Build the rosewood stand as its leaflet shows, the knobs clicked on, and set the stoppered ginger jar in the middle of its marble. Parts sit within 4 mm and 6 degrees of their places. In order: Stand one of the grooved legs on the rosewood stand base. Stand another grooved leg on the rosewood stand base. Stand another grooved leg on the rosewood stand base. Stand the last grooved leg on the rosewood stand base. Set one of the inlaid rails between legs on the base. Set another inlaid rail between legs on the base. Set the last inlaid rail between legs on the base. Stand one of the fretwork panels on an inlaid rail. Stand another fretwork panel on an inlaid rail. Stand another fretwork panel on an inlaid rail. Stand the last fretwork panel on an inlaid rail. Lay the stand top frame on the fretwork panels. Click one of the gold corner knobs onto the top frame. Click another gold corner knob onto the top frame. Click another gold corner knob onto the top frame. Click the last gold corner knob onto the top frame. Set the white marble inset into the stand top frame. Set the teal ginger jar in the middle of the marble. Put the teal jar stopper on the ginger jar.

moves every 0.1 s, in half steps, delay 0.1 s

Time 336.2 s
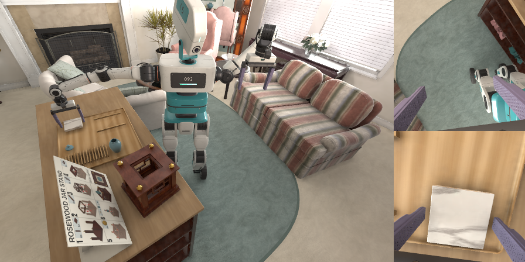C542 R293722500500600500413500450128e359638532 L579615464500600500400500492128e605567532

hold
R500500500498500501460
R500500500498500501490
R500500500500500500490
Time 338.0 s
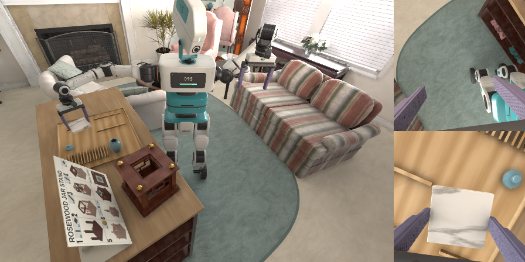C542 R316708483499600500430500429109e362635543 L579615464500600500400500492128e605567532

R582466437499472498500
R580466438499472498500
R581466440501474497500e488496468
R580466438500474500500e488498464
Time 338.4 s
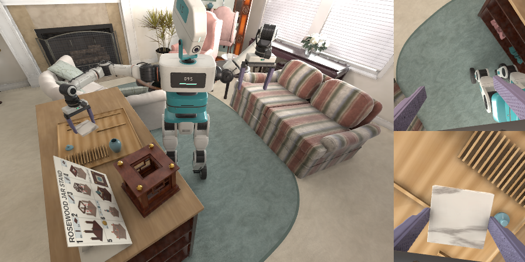C542 R337700468500600500448500414109e360633540 L579615464500600500400500492128e605567532

R580466438500474500500e487496453
R580466438499474498500
R580468441499474498500
R580466441500474500500
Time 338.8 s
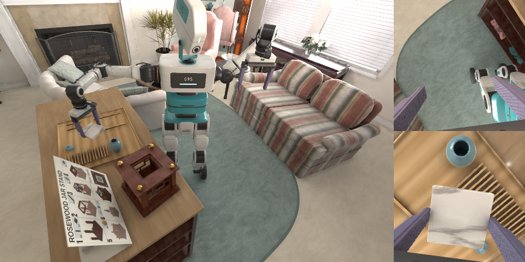C542 R355693454500600500467500406109e357631529 L579615464500600500400500492128e605567532

R581466440500474500500
R581466440499474498500
R580466441499474498500
R580466441500474500500
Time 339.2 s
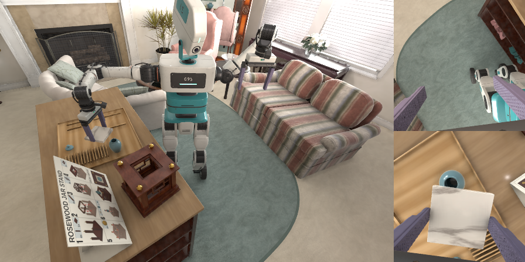C542 R373687441500600500486500401109e356627514 L579615464500600500400500492128e605567532

R580466441500474500500
R580466438499474498500
R579466439497474499500
R580466441497474499500e530468419
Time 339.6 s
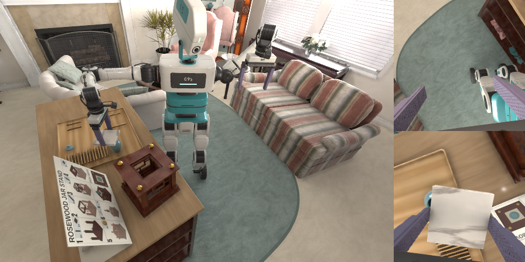C542 R390680428500600501507501400109e359622495 L579615464500600500400500492128e605567532

R580466441500474500500
R580464441500474500500
R581466440497474499500
R581468440497474499500
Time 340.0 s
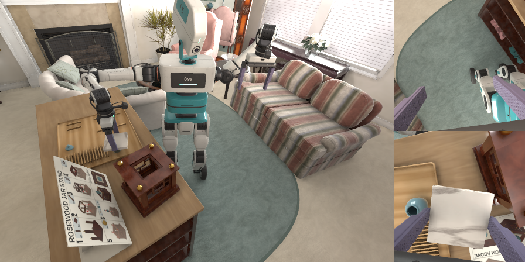C542 R408673415500600501527501404109e367615476 L579615464500600500400500492128e605568532

R581470440500474500500
R581478440500472500500
R582486437497472499500e571480438
R582492437497474499500e576484442
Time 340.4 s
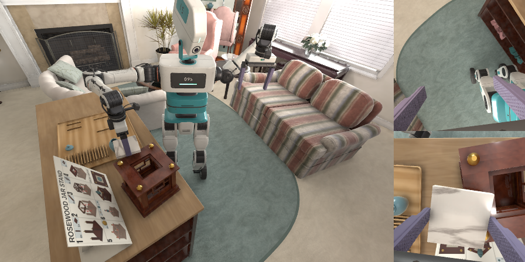C542 R427667401500600501546501411109e381611459 L579615464500600500400500492128e605567532

R580498441497474499500e580492445
R570512448497476499500
R557522457497482499500
R540530468498488501500
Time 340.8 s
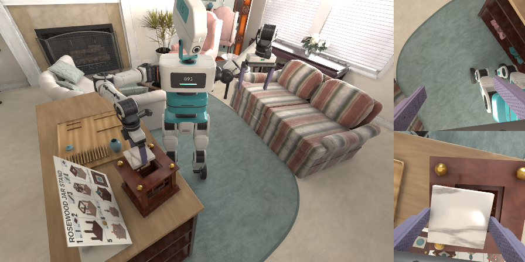C542 R444668388500600501563501423109e399610447 L579615464500600500400500492128e605567532

R525532478498492501500
R512518489
hold
R500496500
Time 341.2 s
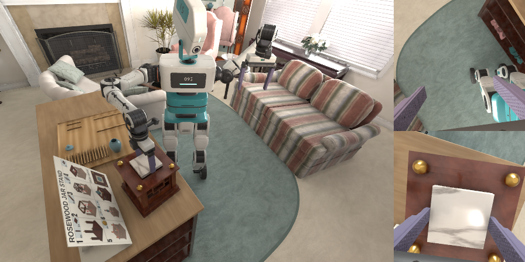C542 R451674383500600501568501427109e406613443 L579615464500600500400500492128e605567532

R500496500500498500500
hold
hold
hold
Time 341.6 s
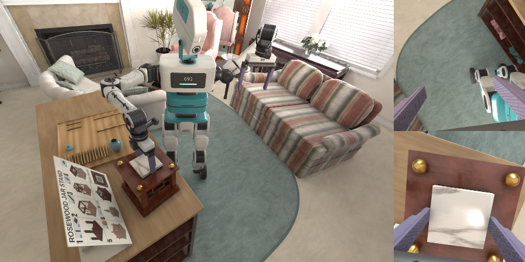C542 R451675383500600500569500428109e406613443 L579615464500600500400500492128e605567532

hold
hold
R499494503
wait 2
R500496500
hold
R500498500
R502504499498502501500
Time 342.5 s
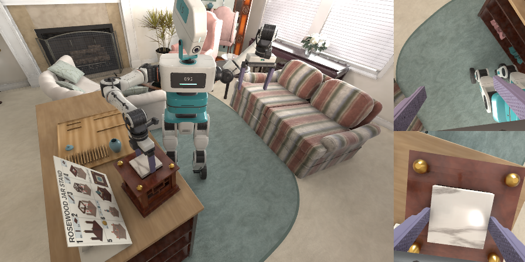C542 R451674383500600500569500428109e406613443 L579615464500600500400500492128e605567532

R501506497
R499506498
R500506500
R501508502
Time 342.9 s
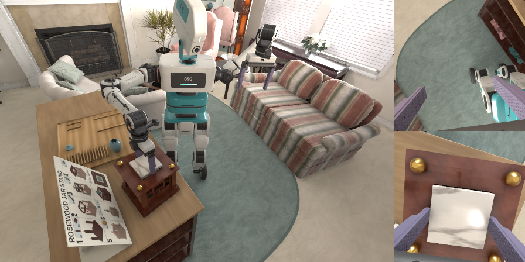C542 R451676383499600500568500427109e406613443 L579615464500600500400500492128e605567532

R501508502
R500506500
R500504500
hold
